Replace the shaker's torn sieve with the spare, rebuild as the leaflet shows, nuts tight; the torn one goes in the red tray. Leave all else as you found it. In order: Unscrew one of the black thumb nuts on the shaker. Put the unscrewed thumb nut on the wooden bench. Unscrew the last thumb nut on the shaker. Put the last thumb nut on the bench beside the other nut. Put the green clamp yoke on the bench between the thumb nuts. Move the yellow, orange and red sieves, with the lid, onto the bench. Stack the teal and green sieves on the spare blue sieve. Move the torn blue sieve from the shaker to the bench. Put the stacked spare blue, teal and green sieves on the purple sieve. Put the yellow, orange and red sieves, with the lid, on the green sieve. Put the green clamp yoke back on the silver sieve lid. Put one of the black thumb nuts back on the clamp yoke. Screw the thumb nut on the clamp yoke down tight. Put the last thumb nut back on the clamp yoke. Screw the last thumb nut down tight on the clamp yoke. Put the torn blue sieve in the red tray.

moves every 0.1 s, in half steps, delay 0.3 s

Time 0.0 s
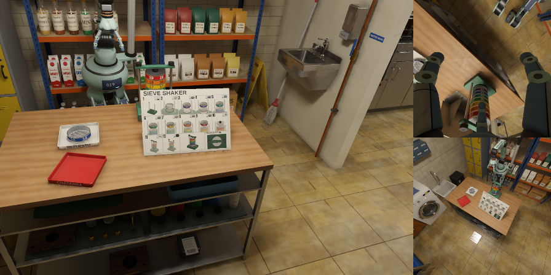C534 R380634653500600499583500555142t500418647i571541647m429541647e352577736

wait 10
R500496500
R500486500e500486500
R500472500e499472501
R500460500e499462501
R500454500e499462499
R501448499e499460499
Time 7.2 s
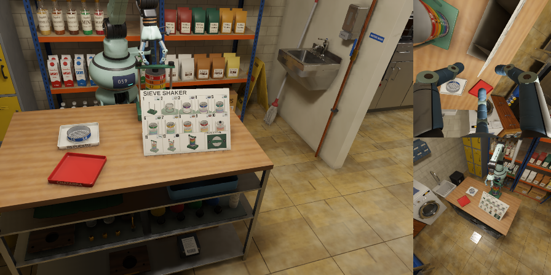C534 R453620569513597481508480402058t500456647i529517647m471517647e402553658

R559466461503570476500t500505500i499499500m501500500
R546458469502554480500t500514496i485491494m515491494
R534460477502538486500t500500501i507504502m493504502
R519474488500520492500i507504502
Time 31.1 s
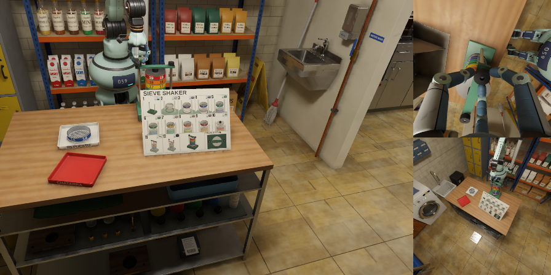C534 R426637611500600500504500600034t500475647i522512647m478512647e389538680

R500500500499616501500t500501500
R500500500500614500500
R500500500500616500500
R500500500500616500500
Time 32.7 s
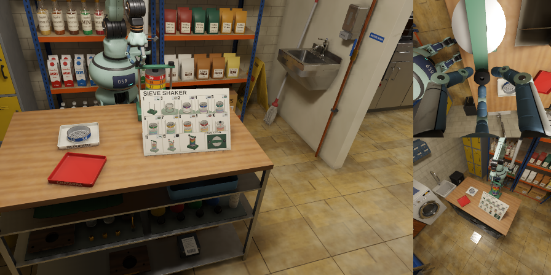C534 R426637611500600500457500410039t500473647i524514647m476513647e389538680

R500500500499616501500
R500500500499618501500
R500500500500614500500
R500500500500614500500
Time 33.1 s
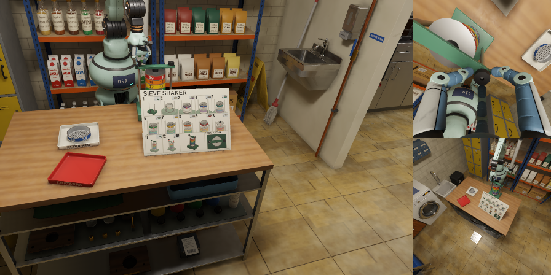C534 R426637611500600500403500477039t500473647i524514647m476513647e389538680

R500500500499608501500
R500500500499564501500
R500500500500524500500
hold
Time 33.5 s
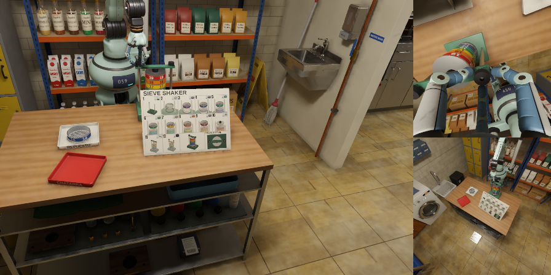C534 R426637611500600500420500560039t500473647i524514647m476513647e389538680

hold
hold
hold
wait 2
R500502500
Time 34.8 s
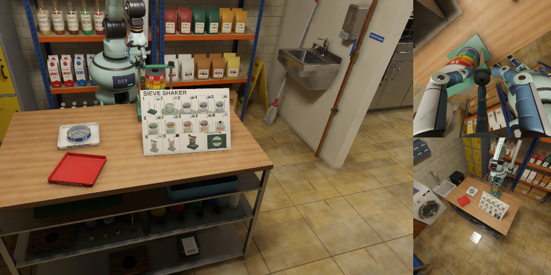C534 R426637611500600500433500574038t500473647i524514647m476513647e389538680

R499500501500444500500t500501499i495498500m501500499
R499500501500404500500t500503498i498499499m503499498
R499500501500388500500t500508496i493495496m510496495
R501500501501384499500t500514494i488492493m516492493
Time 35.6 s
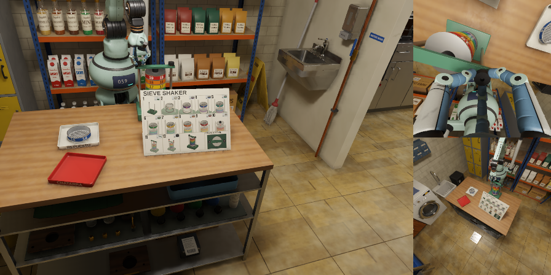C534 R426637611500600500401500484026t500479647i518511646m482511646e389538680

R500498500501386499500
R500498500501386499500
R500498500500384500500
R500498500499384499500
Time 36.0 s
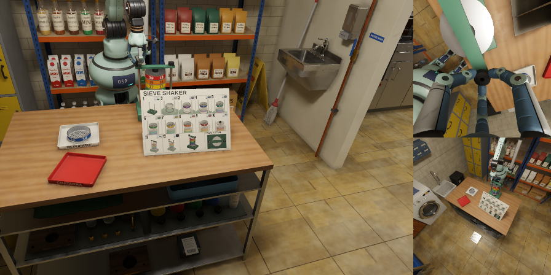C534 R426637611500600500450500413025t500480647i518510646m482510646e389538680

R500498500501384499500
R500498500501384499500
R500498500500382500500
R500498500500384500500
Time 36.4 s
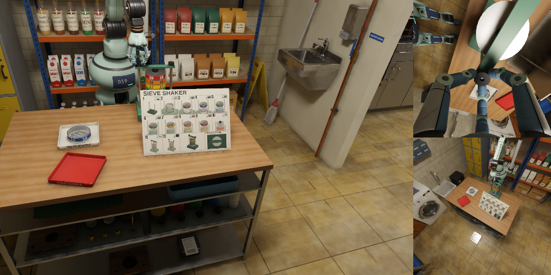C534 R426637611500600500535500406025t500480647i518510646m482510646e389538680

R500498500500382500500m516489492
R500498500501386499500
R500498500501384499500
R500498500500386500500
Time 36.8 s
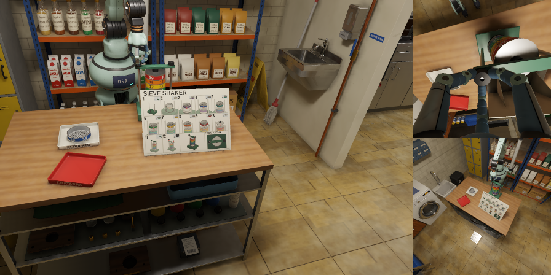C534 R426637611500600500595500468025t500480647i518510646m482510646e389538680

R500498500500384500500
R500498500500386500500
R500498500500384500500
R500498500500384500500
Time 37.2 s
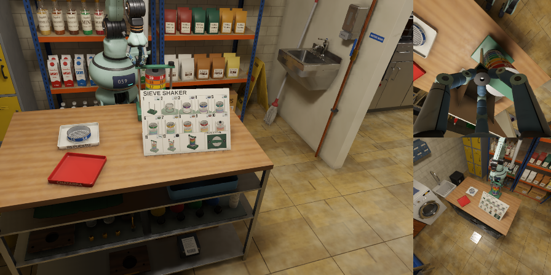C534 R426637611500600500585500553025t500480647i518510646m481510647e389538680

R500498500501386499500
R500498500501394499500
R500498500500434500500
R500498500500478500500i485489492
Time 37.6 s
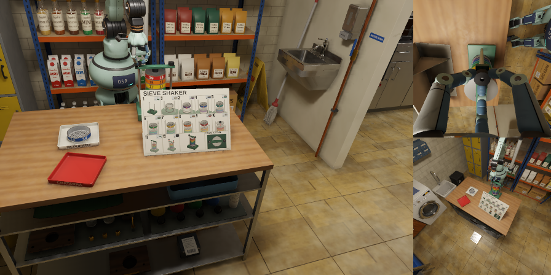C534 R426637611500600500512500599025t500480647i518511646m481510647e389538680

hold
Rt500511496i490492494m512492494
hold
hold
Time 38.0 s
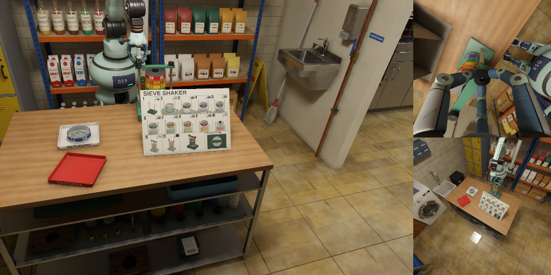C534 R426637611500600501472499596025t500480647i518510646m481510647e389538680

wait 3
Rt500506498i495496498m506496498
R500498500499504501500t500501500i499500500m501500500
R500498500499508501500t500498500i502501500m498501500
R500498500500518500500t500496500i503502500m496502500
R500498500500558500500t500493499i505503499m495502499
R499500501500598500500t500495499
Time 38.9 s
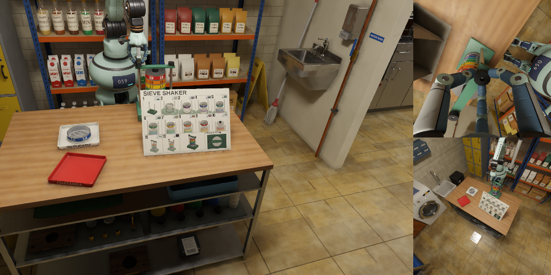C534 R426637611500600500474500596027t500479647i519511647m481511647e389538680

R499502501500612500500i502501500
R500500500500616500500m500501500
R501500499499616501500
R500500500500616503500
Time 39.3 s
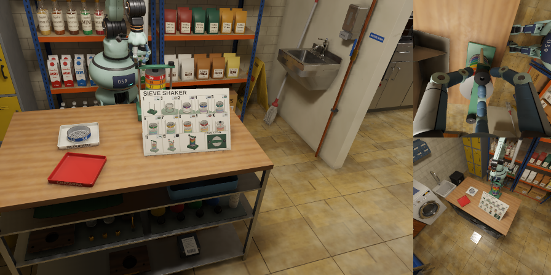C534 R426636611500600500516500599038t500472647i523513646m476513647e389538680

R500500500500616500500
R500500500500618500500
R500500500500618500500t500501500
R500500500500614500500
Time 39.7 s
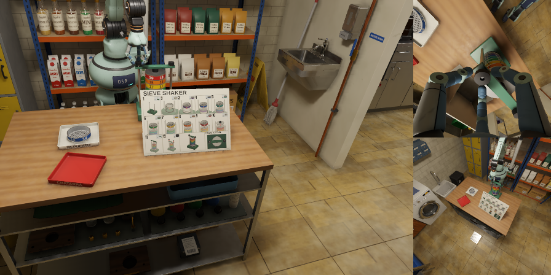C534 R426637611500600500587500550039t500472646i524514646m476514647e389538680

R500500500500614500500
R500500500500608500500
R500500500500566500500
hold
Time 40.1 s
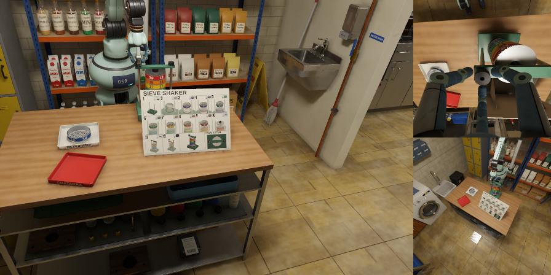C534 R426637611500600500593500464039t500473646i524514646m476514647e389538680

hold
hold
hold
hold
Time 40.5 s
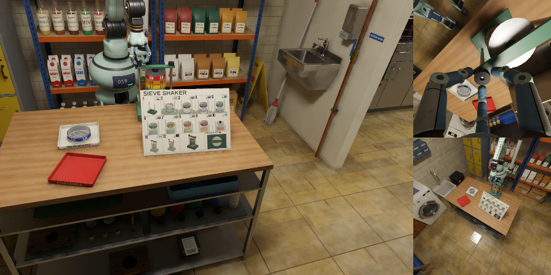C534 R426637611500600500562500422038t500473646i524514646m476514647e388538680

R500502500
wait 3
Rt500504500i496498500m504497500
R500500500500496500500
R500500500500492500500t500504500i496498500m504497500
R500500500500480500500t500504500i496498500m504498500
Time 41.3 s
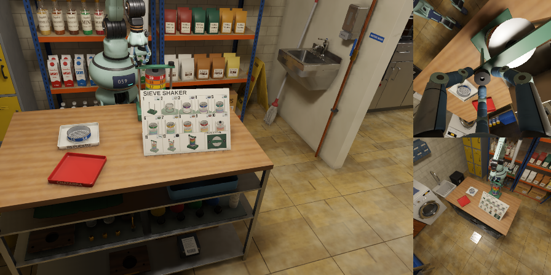C534 R426637611500600500563500422038t500473646i524514646m476514647e389538680

R500500500500442500500t500504500i496498500m504498500
R500500500500404500500t500501500i499499500m501500500
R500500500500388500500t500504498i494495497m508496497
R500500500500384500500t500509496i488491493m514493493
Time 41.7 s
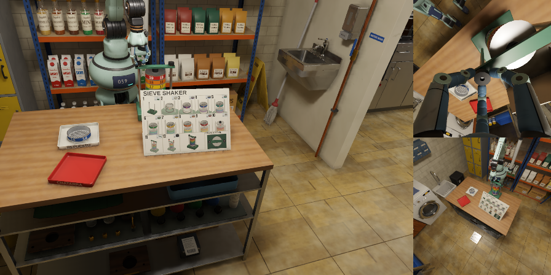C534 R426637611500600500569500427029t500478646i520512647m480511647e389538680

R500500500500382500500t500513494i484489491m518491490
R500500500500384500500
R500498500500384500500m516492492
R500498500501382499500m516492492
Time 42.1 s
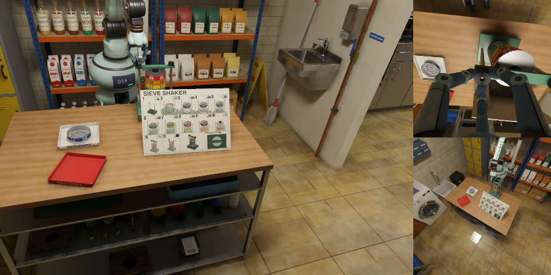C534 R426637611500600500600500499027t500479646i518511646m481510647e389538680

R499496501501382499500
R499494501500384500500
R500494500500384500500
R500492500500392500500
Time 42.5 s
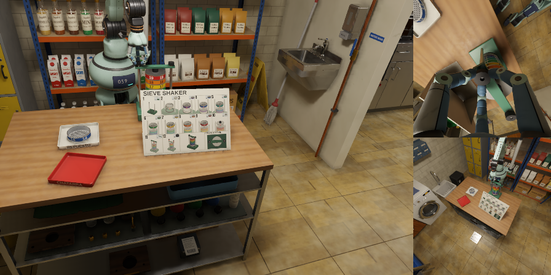C534 R426637611500600500563500578025t500479646i518511646m482510646e389538680

R500492500499434499500
hold
R499500501500496500500
hold
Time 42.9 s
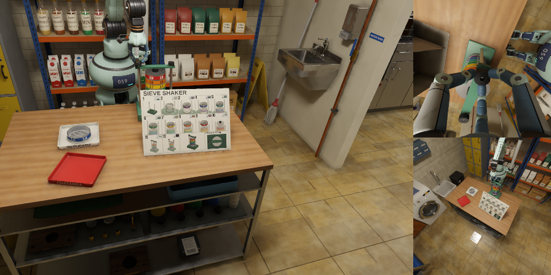C534 R426636611500600500483500598025t500479646i518511646m482510646e389538680

hold
R500482500500502500500
R503464503500504500500
R515462513500510500500
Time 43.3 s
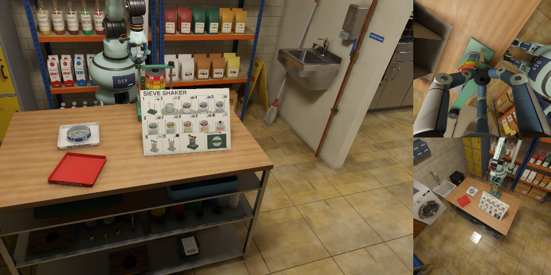C534 R426635611500600500472500596025t500479646i518510646m482510646e388538681

R530468527500518500500
R548482543500528500500
R563498556501536501500
R569516561503544500500
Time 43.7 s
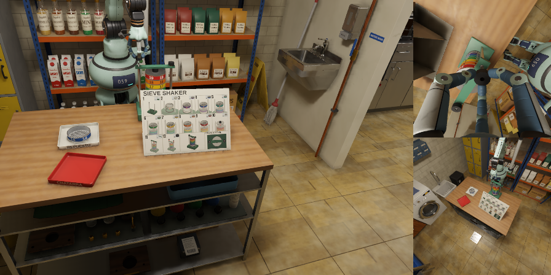C534 R427630612500600499475501597025t500479646i518510646m482510646e387537683

R571532561501552499500
R568546559500558500500
R565556556500562500500
R562564550499564499500
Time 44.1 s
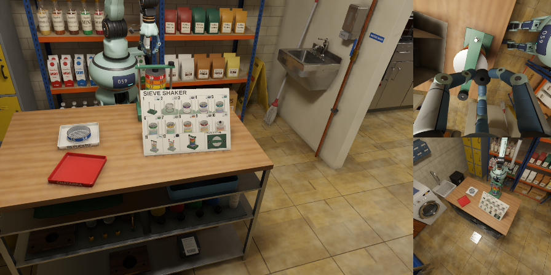C534 R440629624500600500502500600025t500479646i518510646m482510646e389537687

R561570549500568497500
R558574544501570499500
R554578538501570499500
R553580534500570500500i484492492m515491492
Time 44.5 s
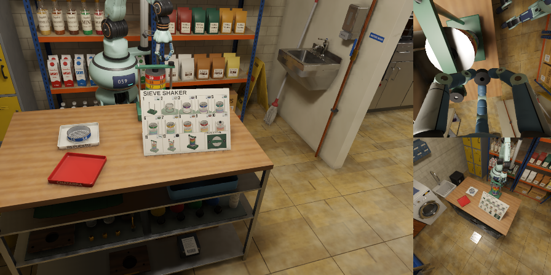C534 R455641636499600499547501588025t500479646i518510646m482510646e396539685

R551584533499572499500
R550586528499568499500
R548586524500564497500
R548590521500562497500
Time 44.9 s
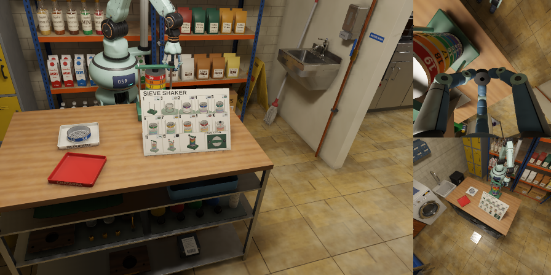C534 R467658645499600500585501552025t500479646i518510646m482510646e408544681

R545590519501560499500
R545590516500554500500
R542588513499548499500
R536580511500538497500
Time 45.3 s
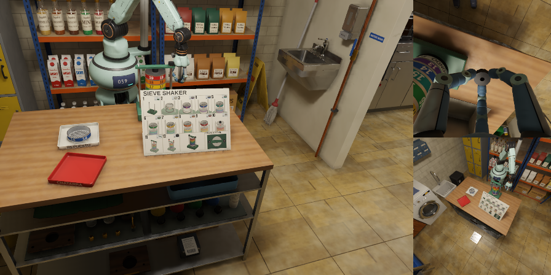C534 R478677650500600500600500505025t500479646i518511646m482510646e423554677

R529570510500530497500
R517560505499520499500
R510554501499510499500
R504540501
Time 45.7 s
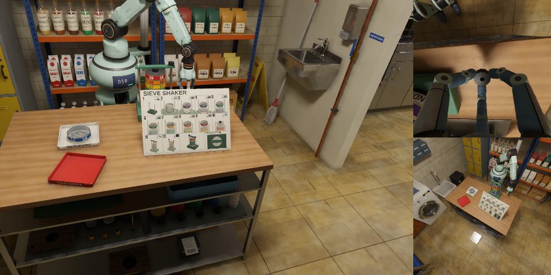C534 R488696654499600500595501468025t500479646i518511646m482510646e437567674

R503528500
R500516500
hold
hold
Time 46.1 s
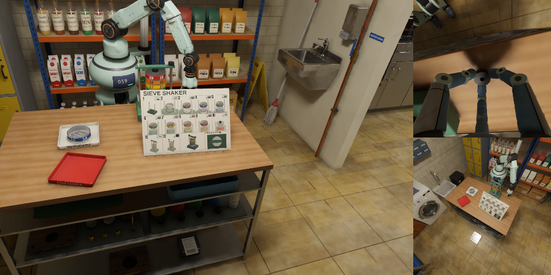C534 R491708655500600500591500459025t500479646i518511646m482510646e443576673

hold
R500502500
R500506500
R500500500
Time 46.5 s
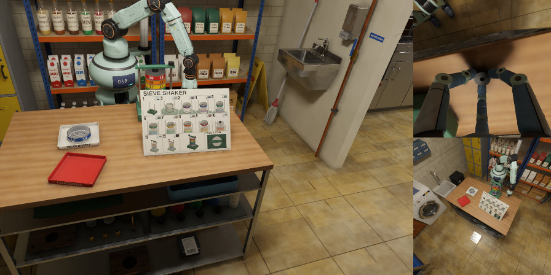C534 R491710655500600500591500459025t500479646i518511646m482510646e444577672

hold
hold
hold
hold
